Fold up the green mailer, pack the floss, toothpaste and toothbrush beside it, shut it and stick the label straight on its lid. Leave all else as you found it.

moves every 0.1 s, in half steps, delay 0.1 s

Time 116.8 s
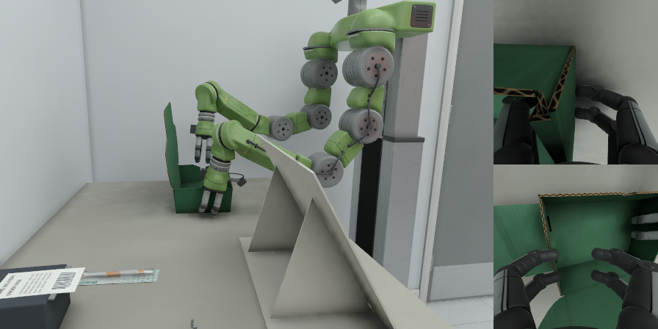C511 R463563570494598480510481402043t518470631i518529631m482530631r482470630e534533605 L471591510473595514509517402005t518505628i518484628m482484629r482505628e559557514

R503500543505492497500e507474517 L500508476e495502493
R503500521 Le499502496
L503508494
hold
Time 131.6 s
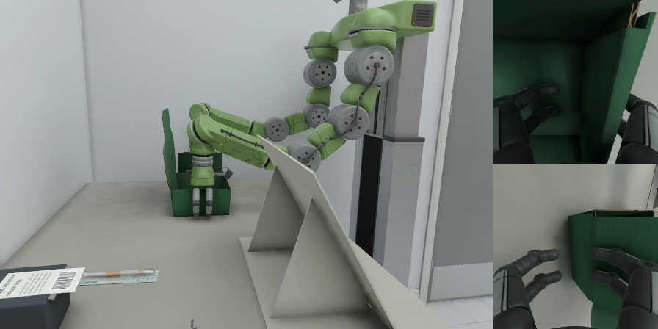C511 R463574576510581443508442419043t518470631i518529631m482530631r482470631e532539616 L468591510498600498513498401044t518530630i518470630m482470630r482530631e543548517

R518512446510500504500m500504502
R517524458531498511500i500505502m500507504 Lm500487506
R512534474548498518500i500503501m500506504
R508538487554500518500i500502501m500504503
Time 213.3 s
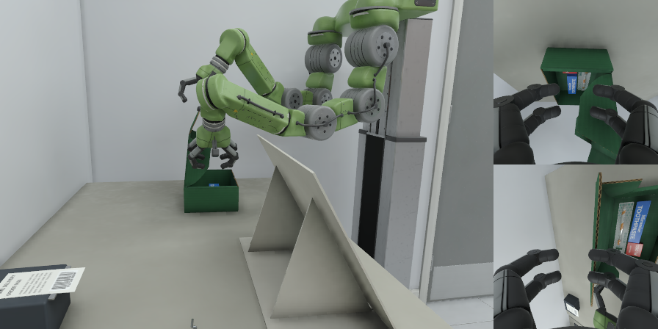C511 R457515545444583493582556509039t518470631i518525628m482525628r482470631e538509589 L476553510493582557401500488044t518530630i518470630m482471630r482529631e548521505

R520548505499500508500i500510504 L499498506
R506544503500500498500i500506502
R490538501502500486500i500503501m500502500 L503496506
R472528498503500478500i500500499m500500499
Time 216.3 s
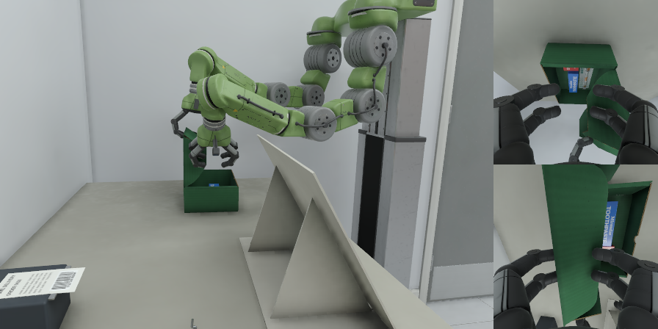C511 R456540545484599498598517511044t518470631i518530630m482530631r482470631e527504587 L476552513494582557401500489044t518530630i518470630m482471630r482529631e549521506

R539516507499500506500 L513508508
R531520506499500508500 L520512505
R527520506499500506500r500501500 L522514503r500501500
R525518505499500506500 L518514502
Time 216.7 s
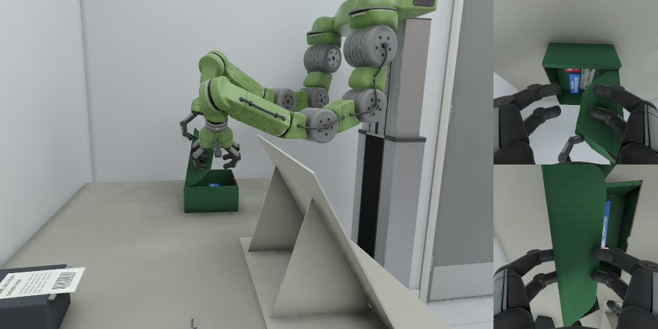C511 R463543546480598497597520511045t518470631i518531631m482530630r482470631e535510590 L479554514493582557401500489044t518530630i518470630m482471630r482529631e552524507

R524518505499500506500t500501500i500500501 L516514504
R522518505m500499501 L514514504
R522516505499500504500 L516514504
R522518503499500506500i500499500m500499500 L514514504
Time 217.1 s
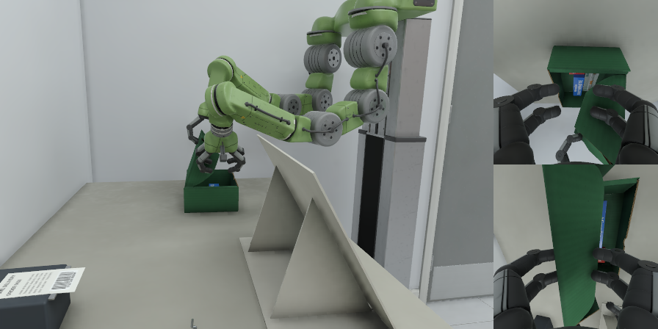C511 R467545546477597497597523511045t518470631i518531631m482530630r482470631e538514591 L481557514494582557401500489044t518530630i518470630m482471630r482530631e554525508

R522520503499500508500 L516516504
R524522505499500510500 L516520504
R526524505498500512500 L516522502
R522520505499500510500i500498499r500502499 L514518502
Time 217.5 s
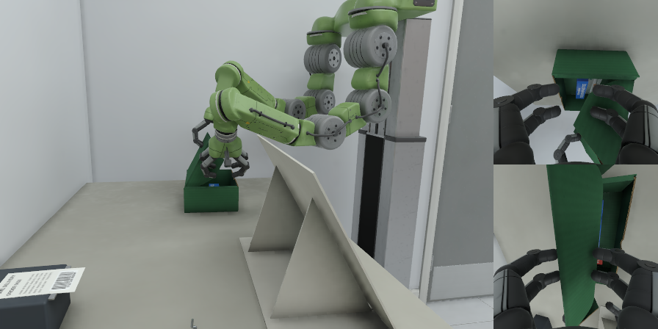C511 R471549547472596496595528511045t518470631i518531631m482530631r482470631e545520594 L485561515493582557401500489044t518530630i518470630m482471630r482530631e558529509

R514512504
Rt500502500
hold
hold
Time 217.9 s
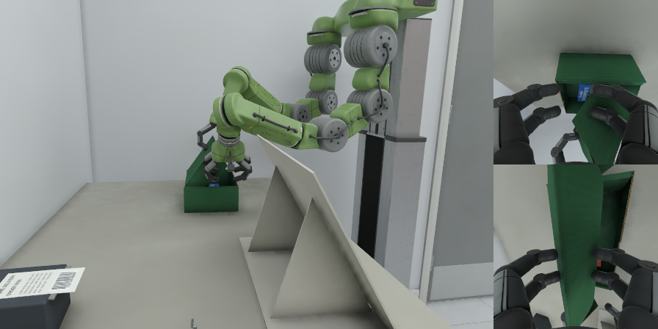C511 R473551547469595496594531511045t518469631i518531631m482530631r482470630e547522595 L486563515494582557401500489044t518530630i518470630m482471630r482530631e559529509

Ri500497499m500498500
hold
Rr500502500 Lr500499500
Rt500503499
Ri500497499 L500500502
Rm500497499
Rr500501501
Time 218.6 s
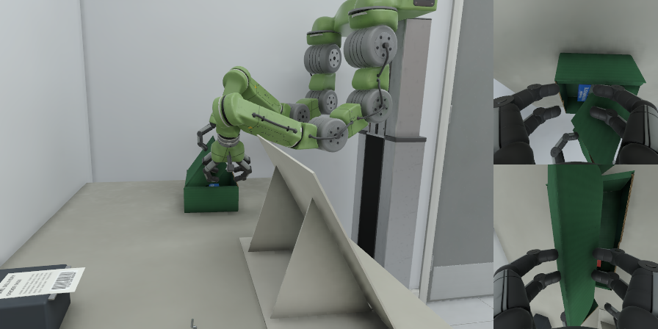C511 R473551547469595496594531511044t518470630i518530631m482531631r482471630e547522595 L486563515494582557401500489044t518530630i518470630m482471630r482529631e559529509

Lr500501500
Ri500497500
R504502503499500504500 L500498500
R514516502498502512500 L496494485492498503500
R526532503497502520500i500497500 L494490471483498504500
R532542504499500526500t499502500 L493488463477498505500
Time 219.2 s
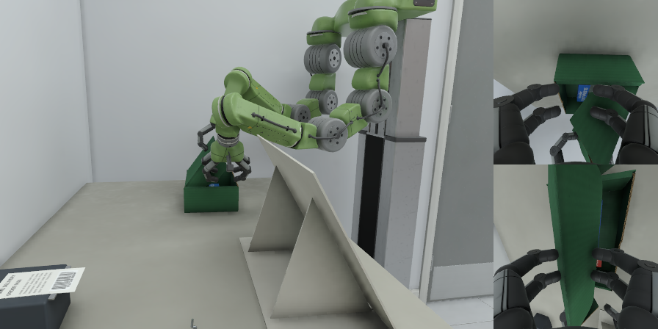C511 R474553547465593496593536510043t518470630i518530631m482530630r482471631e551526598 L485563512492584554401499488044t518530630i518470630m482471630r482530631e558529509

R532544504498500528500i500497499 L491488460475498507500
R528546504496500530500t500502501m500498500 L490488456473496506500
R526542503494500527500t500502501 L486488454471496506500
R522532503 L484490451469496508500
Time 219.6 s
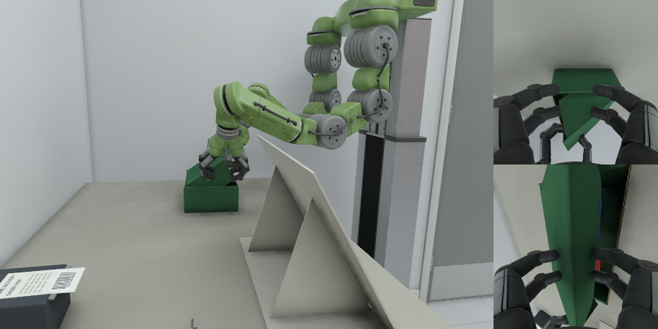C511 R480562547447585494584553509043t518471630i518529631m482529631r482471631e563536605 L483561503488591538401492487044t518530630i518470630m482471630r482530631e557527509

R518522504500500498500t500502500i500498499r500500499 L485490449466496510500
R516512504504500472500r500500499 L485488449464496509500
R516508504504500452500 L486488452465496507500
R518510502506500442500t501501499i500496499m500496499r500503499 L489492462473496506500
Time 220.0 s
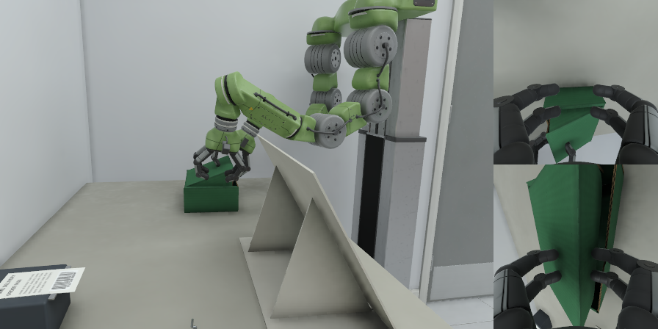C511 R483566548450587495586550510044t518469632i518529630m482529631r482470631e563536605 L479559493482597519402484487044t518530630i518470630m482471630r482530631e557527509

R520518503506500442500t501502499i500494498m500494498r500506498 L493494475483498506500
R520524503504500454500 L497496490492500503500
R518526504502500468500t500504498i500498499
R514524504502500482500t499500500i500506502m500505502r500495502
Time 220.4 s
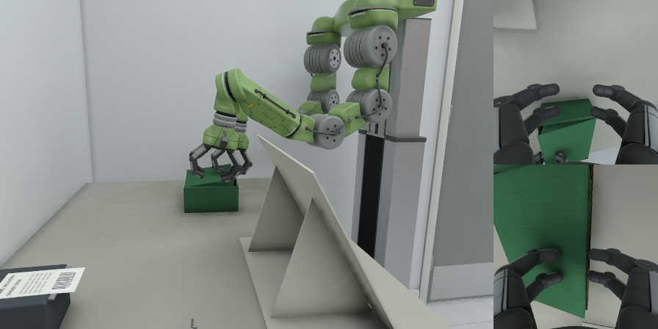C511 R487570548486599498598514511038t519470631i518524629m482524629r482475629e552528599 L477558487478598505403479488044t518530630i518470630m482471630r482530631e557528510

R508520503i500506502m500506502
R504516503500500498500
R504514503t500498501r500496501
R502508502m500501500
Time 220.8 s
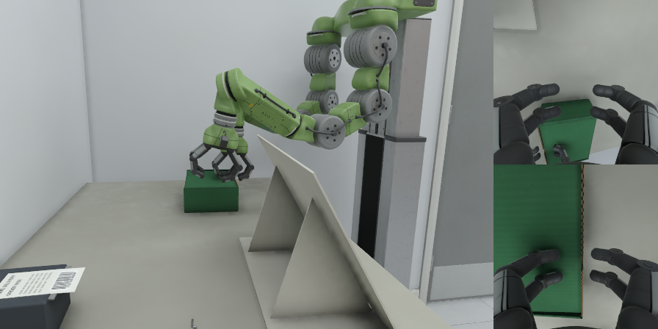C511 R489574548494600499599506511042t518471630i518529630m482529631r482472630e550528598 L477558487478598505403479488044t518530630i518470630m482471630r482530631e557528510

R500500502r500496502
R496476501r500496503
R490452501r500496502
R481444493499502506500r500499500
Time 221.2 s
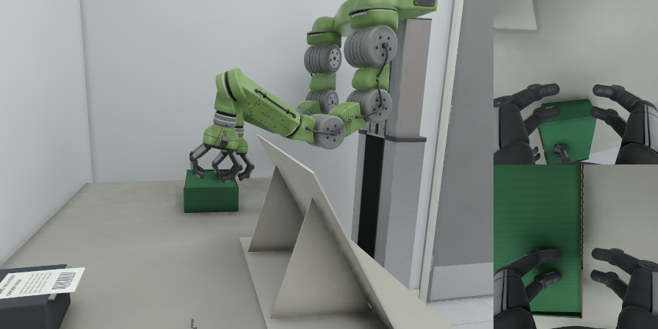C511 R488571548494600500599506511044t518469631i518529630m482530631r482469631e549526597 L477558487479598505403479488044t518530630i518470630m482471630r482530631e557528510

R471452488498504516500t500501500r500501499
R455462476498506530500r500502499e494492485
R438470467498508542500
R427472460498508548500
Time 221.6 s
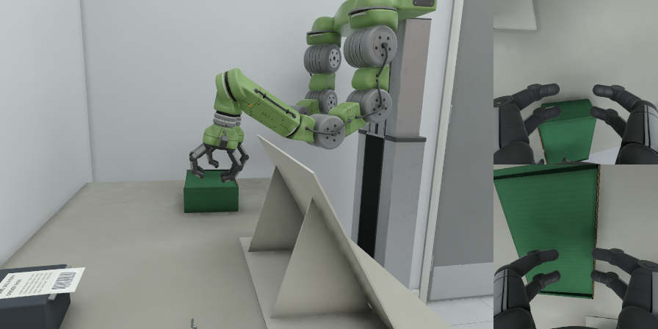C511 R480562545480598499598520508043t518470631i518529630m482530631r482469631e547524594 L477558487478598505403479488044t518530630i518470630m482471630r482530631e557527510

R423472457497508550500
R423470457495508550500
R429472460496508548500
R445478470497508540500
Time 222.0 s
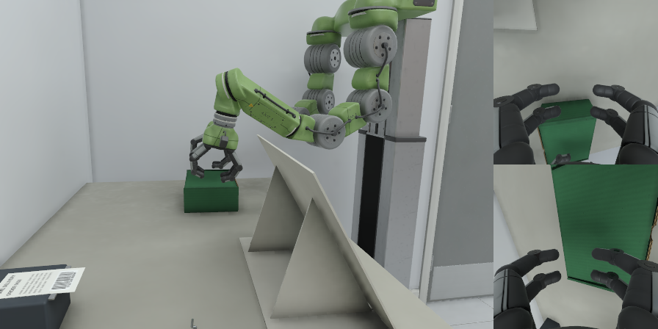C511 R465557537452588500588548503043t518470631i518529630m482530631r482470631e547526590 L477558487479598505403479488044t518530630i518470630m482471630r482530631e557527510

R464486481498504528500
R483492492498502514500
hold
hold
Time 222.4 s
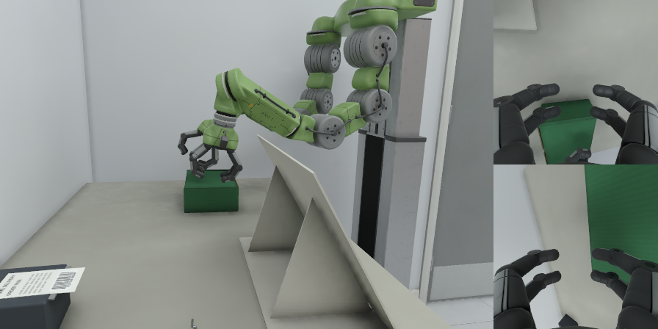C511 R456554532436577501577564498043t518470631i518529630m482530631r482470631e546526587 L477558487479598505403479488044t518530630i518470630m482471630r482530631e557527510

hold
R502496502 L502496502
R502486502e500488500 L502486502e498488500
R502472502e500474500 L502472502e498474500
R502460502e500462500 L502458502e498460500
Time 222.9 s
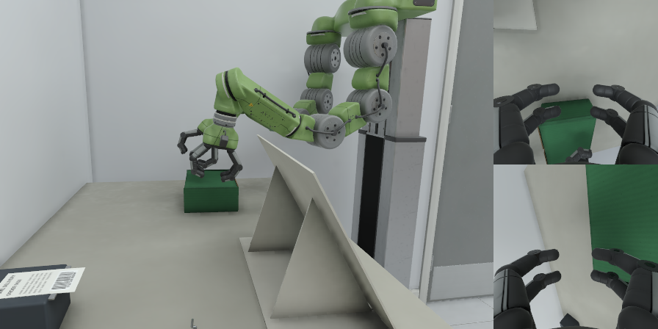C511 R456553532436577501577564499043t518470631i518529630m482530631r482470631e546526587 L477557487479598505403479488044t518530630i518470630m482471630r482530631e557527510

R504450503e498456498 L504450503e496454499
R502444502e498452498 L502446502e496452499
R502448500e498452498 L502448502e496452499
R502454502e498452500 L502452502e498454500
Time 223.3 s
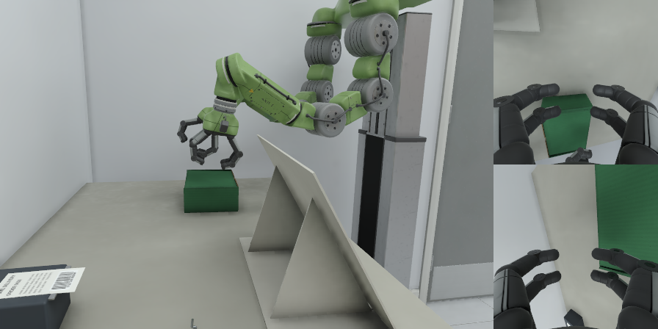C511 R456543532436577501577564499043t518470631i518529630m482530631r482470631e546517587 L477548487478598505403479488044t518530630i518470630m482471630r482530631e557518510

R502454502e500452500 L502452502e498454500
R502452502e500454500 L502452502e498452500
R502450502e498454500 L502450502e498452500
R502454502e500454500 L504454503e498454500
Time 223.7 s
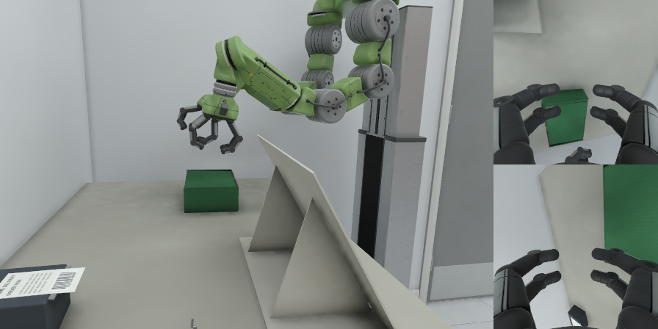C511 R456534532436577501577564498043t518470631i518529630m482530631r482470631e546507587 L477538487478598505403479488044t518530630i518470630m482471630r482530631e556508510

R502454502e500454500 L502454502e498454500
R502454502e500454500 L502454502e498454500
R502452502e500454500 L502452502e498454500
R502456502e500454500 L502454502e498456500
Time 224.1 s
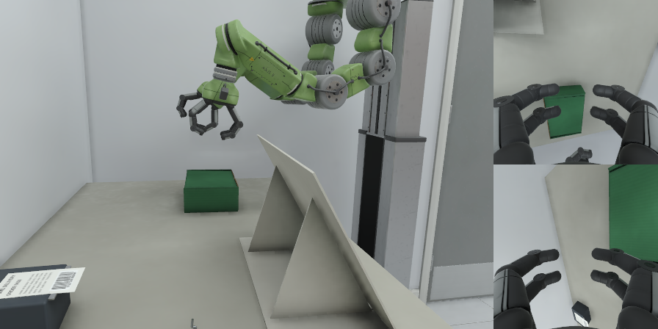C511 R456524532436577501577564498043t518470631i518529630m482530631r482470631e546498587 L477529487479598505403479488044t518530630i518470630m482471630r482530631e557498510

R504464503e500458502 L502464502e500460500
R504476503e502470502 L502476502e500472500
hold
hold
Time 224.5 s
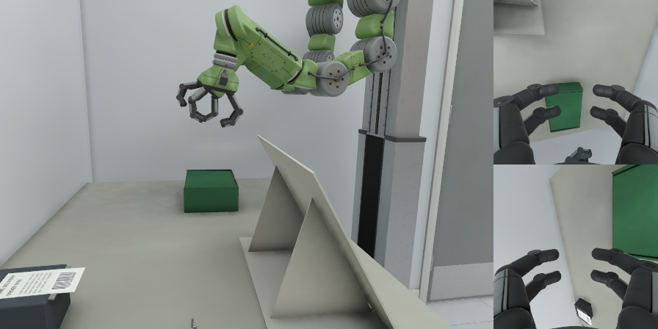C511 R456517532436577501577564498043t518470631i518529630m482530631r482470631e546489587 L477521487479598505403479488044t518530630i518470630m482471630r482530631e557490510

hold
R500496502
hold
B500501500
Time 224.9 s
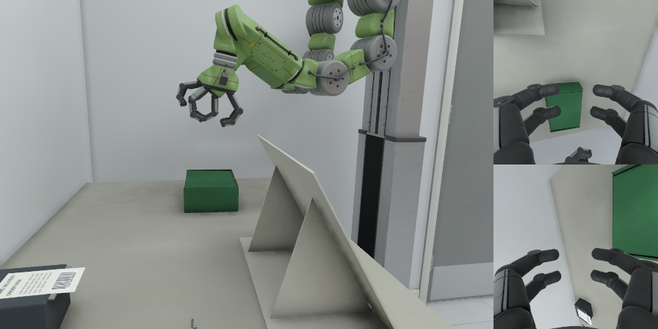C511 R456517532436577501577564498043t518470631i518529630m482530631r482470631e546489587 L477521487479598505403479488044t518530630i518470630m482471630r482530631e557490510

B503505501
B506511503
B511519506
B515526508
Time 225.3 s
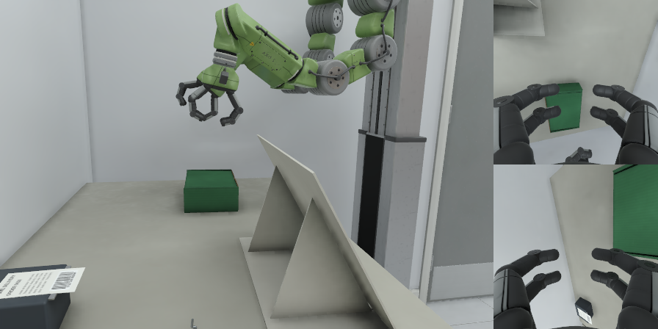C511 R455517529436577500577564499043t518470631i518529630m482530631r482470631e544489582 L477521484478598504403479488044t518530630i518470630m482471630r482530631e556490506

B519533510
B522540512
B524546514
B527550515
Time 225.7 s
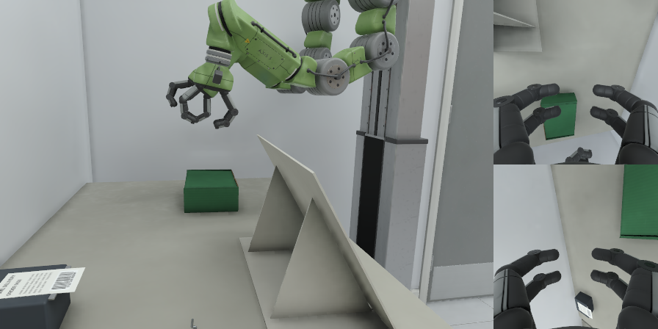C511 R450517509436577498577564501043t518470631i518529630m482530631r482470631e538489563 L473521464478598504403479485044t518530630i518470630m482471630r482530631e551490487

B530554516
B532558517
B533561518
B534563518
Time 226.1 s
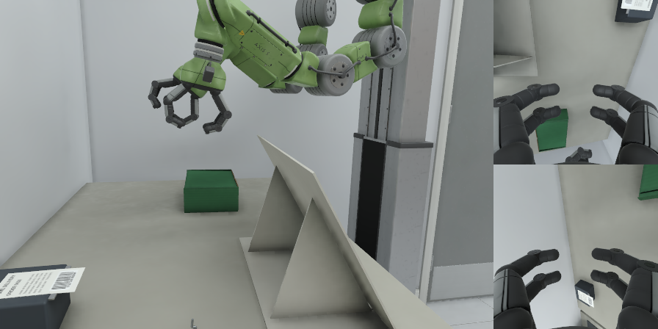C511 R446517482436577496577564504043t518470631i518529630m482530631r482470631e531489543 L470521438478598503404479481044t518530630i518470630m482471630r482530631e548490467

B535565519
B535564519
B534563519
B533562518
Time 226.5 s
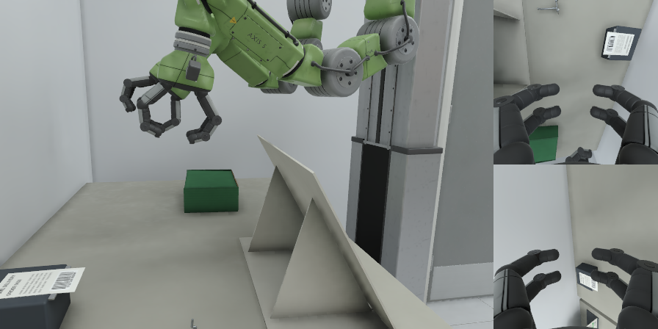C511 R440517444436577493576564509043t518470631i518529630m482530631r482470631e523489511 L467521402478598502405479475044t518530630i518470630m482471630r482530631e543490436

B532559518
B530555517
B528551515
B525547513
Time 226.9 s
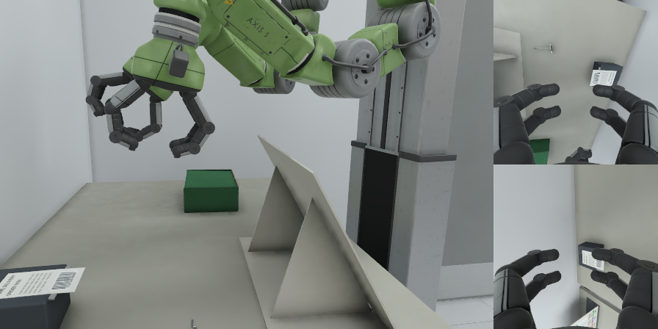C511 R438517410437577489576564513043t518470631i518529630m482530631r482470631e517489481 L467521369478598501407479471044t518530630i518470630m482471630r482530631e541490407

B522541512
B519534511
B516527508
B512521506
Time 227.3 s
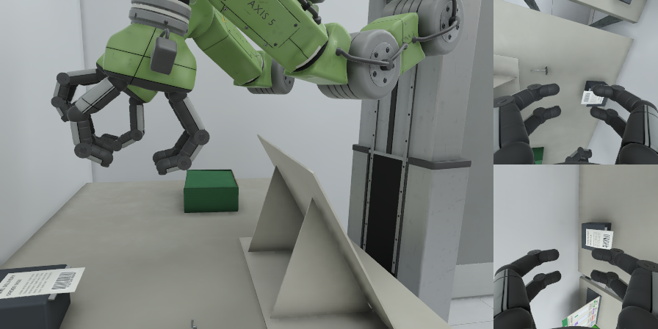C511 R437517385437577487575564515043t518470631i518529630m482530631r482470631e513490459 L467521346478598500408479467044t518530630i518470630m482471630r482530631e540490387

B507514504
hold
hold
hold
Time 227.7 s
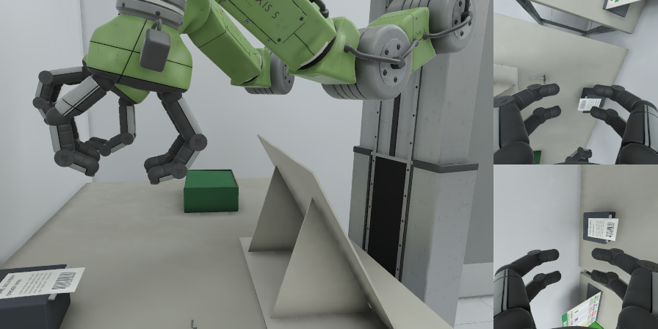C511 R436517377437577486575564516043t518470631i518529630m482530631r482470631e512490452 L467521337478598500408479466044t518530630i518470630m482471630r482530631e540490379

hold
hold
hold
hold
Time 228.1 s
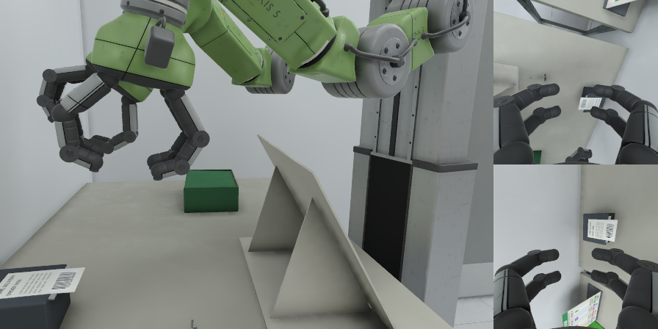C511 R437517378437577486575564516043t518470631i518529630m482530631r482470631e512489451 L468521339478598500408479466044t518530630i518470630m482471630r482530631e540490379

hold
hold
hold
hold
